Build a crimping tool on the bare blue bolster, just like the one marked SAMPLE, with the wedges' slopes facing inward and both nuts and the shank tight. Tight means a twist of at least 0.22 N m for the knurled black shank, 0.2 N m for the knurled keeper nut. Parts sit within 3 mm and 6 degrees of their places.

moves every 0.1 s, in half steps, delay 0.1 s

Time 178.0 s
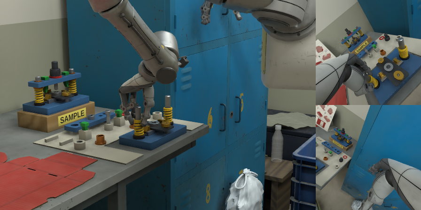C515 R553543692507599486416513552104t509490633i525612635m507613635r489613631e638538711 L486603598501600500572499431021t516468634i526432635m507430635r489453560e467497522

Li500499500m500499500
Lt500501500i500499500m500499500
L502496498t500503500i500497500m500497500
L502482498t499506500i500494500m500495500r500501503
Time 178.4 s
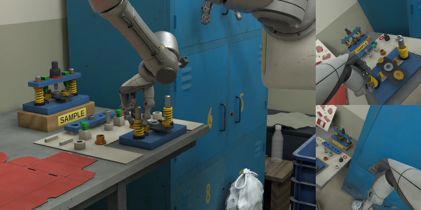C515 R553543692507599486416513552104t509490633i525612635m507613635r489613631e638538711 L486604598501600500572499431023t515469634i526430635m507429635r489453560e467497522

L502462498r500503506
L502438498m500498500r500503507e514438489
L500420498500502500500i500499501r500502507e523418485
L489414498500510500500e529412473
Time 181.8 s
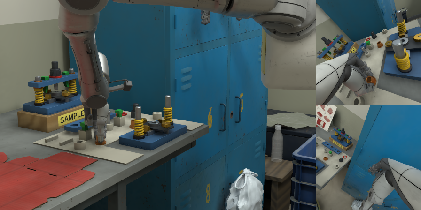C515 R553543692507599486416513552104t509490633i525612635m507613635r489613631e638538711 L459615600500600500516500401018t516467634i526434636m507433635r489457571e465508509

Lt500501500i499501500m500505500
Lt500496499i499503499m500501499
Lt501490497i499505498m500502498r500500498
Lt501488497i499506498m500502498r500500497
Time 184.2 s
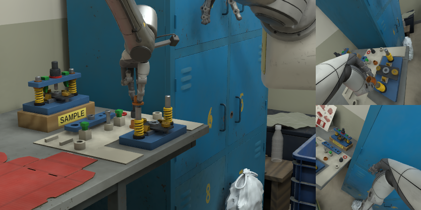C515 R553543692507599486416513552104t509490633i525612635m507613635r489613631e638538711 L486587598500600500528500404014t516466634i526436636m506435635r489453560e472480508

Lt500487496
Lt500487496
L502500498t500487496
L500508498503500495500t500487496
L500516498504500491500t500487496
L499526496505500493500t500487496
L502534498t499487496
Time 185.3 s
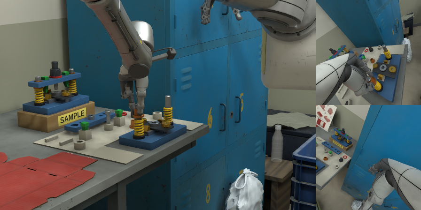C515 R553543692507599486416513552104t509490633i525612635m507613635r489613631e638538711 L486596598505600503528501404014t516466634i526436636m506435635r489453560e468493506

Lt499487496
L502498498t499487496
Lt499490498i499506498m500504499
L502500498t500497499i500502499m500501499
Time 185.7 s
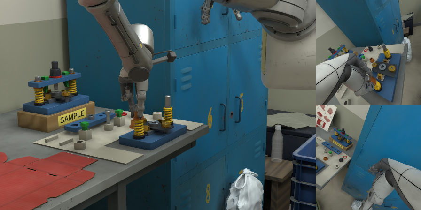C515 R553543692507599486416513552104t509490633i525612635m507613635r489613631e638538711 L486597598505600503528501404014t516466634i526436636m506435635r489453560e467494506

Lt500500499i500499500m500499500
L502500498t500500499
Lt500501500i500499500m500499500
Li500499500m500499500
L502496498t500503500i500497500m500497500
L502480498t499506500i499492500m500493500r500501503
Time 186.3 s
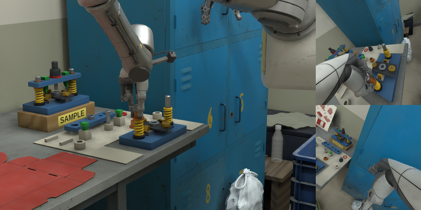C515 R553543692507599486416513552104t509490633i525612635m507613635r489613631e638538711 L486597598505600503528501404019t515468634i526434636m506433635r489453560e467494506

L502458498r500501506
L501434504t500503500r500501506e522428507
L501424514500502500500r500501506
L497452544498504502500m501499500r500502505
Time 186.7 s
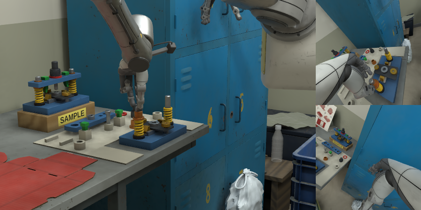C515 R553543692507599486416513552104t509490633i525612635m507613635r489613631e638538711 L486589599505600503528502404031t515474634i525426636m506427635r489455566e470486506

L493494571498508502500
L490532582498508502500i500499500
L489556580499508504500r500500501
L493564577501508504500
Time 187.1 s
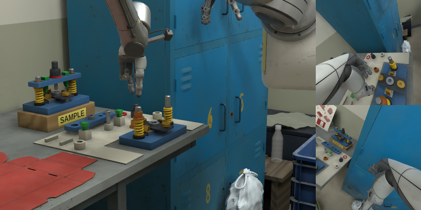C515 R553543692507599486416513553104t509490633i525612635m507613635r489613631e638538711 L484586612503600501524500403032t515474634i525426636m507426635r489457571e471481520

L495566577501508504500
L494564575501506504500e500562584
L495560571501506504500e504560575
L496550554501504504500e504556554
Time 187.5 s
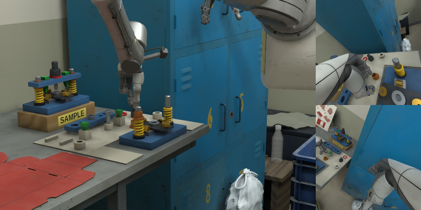C515 R553543692507599486416513552104t509490633i525612635m507613635r489613631e638537711 L482602631501600500518500402032t515474634i525425636m507426635r489456571e471497542

L497538533e504542536
L499520513502502502500e502526518
Le499514504
hold
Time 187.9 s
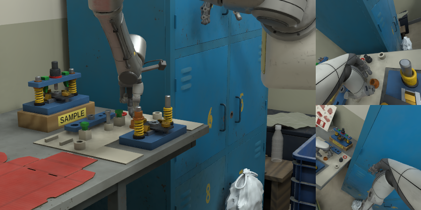C515 R553543692507599486416513552104t509490633i525612635m507613635r489613631e638537711 L482609638500600500515500401032t515474634i525425636m507426635r489456571e471502547

L502500498
hold
hold
hold
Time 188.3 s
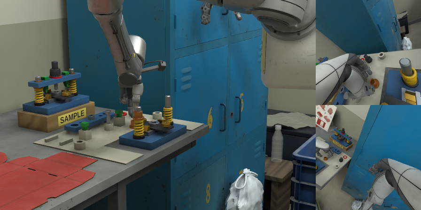C515 R553543692507599486416513552104t509490633i525612635m507613635r489613631e638537711 L482609638500600500515500401032t515474634i525425636m507426635r489456571e471502546

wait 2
L502512498
L500524498
L500526498
L500522498
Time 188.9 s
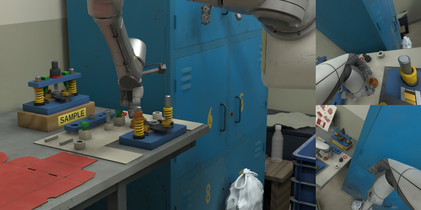C515 R553543692507599486416513552104t509490633i525612635m507613635r489613631e638537711 L481612638500600500515500401032t515474634i525425636m507426635r489456571e471505546

L503512497
L503502497
hold
Li500503499m500501500
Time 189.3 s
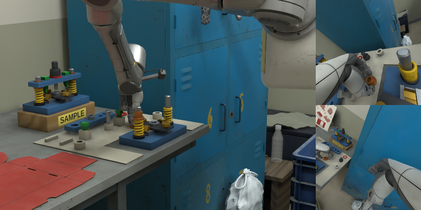C515 R553543692507599486416513552104t509490633i525612635m507613635r489613631e638537711 L481615638500600500515500401032t515474634i525425636m507426635r489456571e470508546

Lt500497501i500507500m500504501
Li500506500
Lt501496500i500505500m500505500
Lt501495500i500506500m500506500
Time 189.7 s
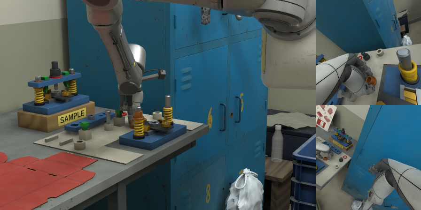C515 R553543692507599486416513552104t509490633i525612635m507613635r489613631e638537711 L481615638500600500515500401025t515471634i525431636m507429636r489456571e470509546

Lt501495500i500506500m500506500
Lt501496500i500506500m500506500
Lt500501500i500501500m500506500
Lt501494498i499504498m500503498r500500499
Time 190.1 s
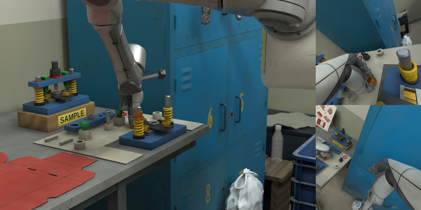C515 R553543692507599486416513552104t509490633i525612635m507613635r489613631e638537711 L481615638500600500515500401017t515469635i526436636m507436637r489456571e470508546

Lt501487497i499506498m499504497r500500497
L502498498t501486496i499505498
L502490498t501488497r500500497
L502478498t501489497i499506498r500500497
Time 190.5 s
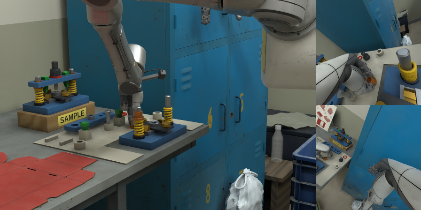C515 R553543692507599486416513552104t509490633i525612635m507613635r489613631e638537711 L481615638500600500515500401015t516467634i526436636m506436635r489456569e470509546

L502454498t501490498r500500497
L502432498t501490497r500500497
L511412495500498500500t501489497m500505498r500499497
L526404490498496500500t501489497r500499497
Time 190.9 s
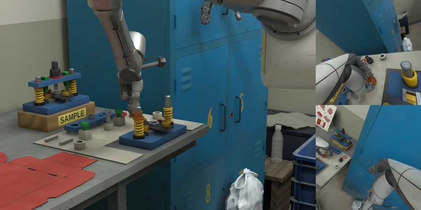C515 R553543692507599486416513552104t509490633i525612635m507613635r489613631e638537711 L482604638500600500516500401015t516467634i526436636m506436635r489456565e471500546

L551412482498492500500t501489497i498507498r500499497
L574426475500490500500t501487496i498508497m500506497e531420501
L588442470500488500500t501486496r500499498
L592460469500488500500t501486496
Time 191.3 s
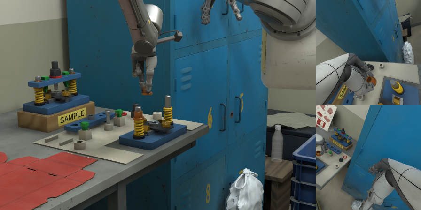C515 R553543692507599486416514552104t509490633i525612635m507613635r489613631e638537711 L496585633500600501523501403014t516467634i526437635m507436635r489455561e478478544

L571492478500490500500t501485496r499498499
L542520487498494498500t501485496
L519522492498498498500t501486496
L505508497t500488497i499507498m500505499
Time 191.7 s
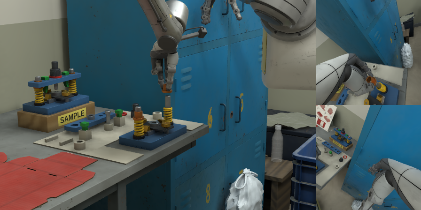C515 R553543692507599486416514552104t509490633i525612635m507613635r489613631e638537711 L506587630500600500528500404014t516467634i526437635m507436635r488453560e478479547

L503498497t500490497i499506498m500504499
Lt500490497
Lt500490497
Lt500490497
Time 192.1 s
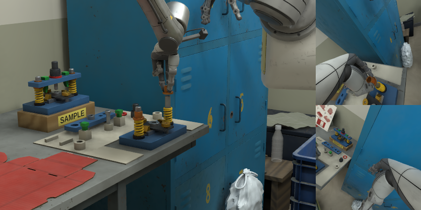C515 R553543692507599486416513552104t509490633i525612635m507613635r489613631e638537711 L507587630500600500528500404015t516467634i526437636m507436636r488453560e479479547

Lt500490497
Lt500490497
Lt500490497
Lt500490498
L502500498t500490498
L500508498502500502500t500490498
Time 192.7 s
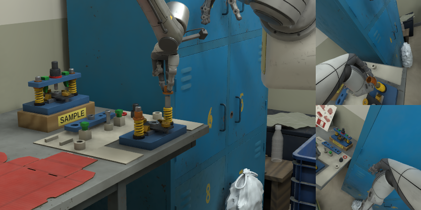C515 R553543692507599486416513552104t509490633i525612635m507613635r489613631e638537711 L507587630500600500528500404015t516467634i526437635m507436636r488453560e479479547

L500518500t500489497
L502530500502500502500t500489497e490532510
L502536498t500489497
L502534498t500490497
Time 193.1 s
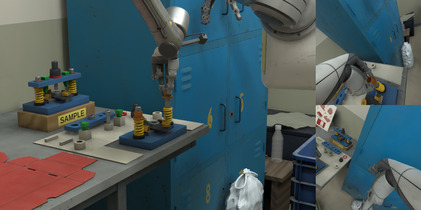C515 R553543692507599486416513552104t509490633i525612635m507613635r489613631e638537711 L507592630499600501528501404015t516467634i526437635m507436636r488453560e476486548

L502528498t500490497
L502518498t500490497
Lt500490497
Lt500490497
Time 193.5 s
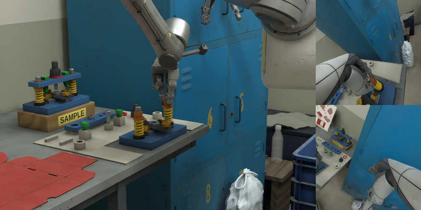C515 R553543692507599486416513552104t509490633i525612635m507613635r489613631e638537711 L506597630499600501528501404015t516467634i526437635m507436636r488453560e475490549

Lt500489497
Lt500492499i499504499m500503499
L502500498t500497500i500501500m500501500
L503500497t500501500i500499500m500499500
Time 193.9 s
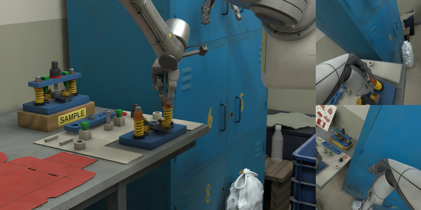C515 R553543692507599486416513552104t509490633i525612635m507613635r489613631e638537711 L507597630499600501528501404015t516468634i526436636m507436636r488453560e475491549

hold
Li500499500m500499500
L502500498t500501500i500499500m500499500
L502496498t500503500i500497500m500497500
L502480498t499507500i500492500m500490500r500502503
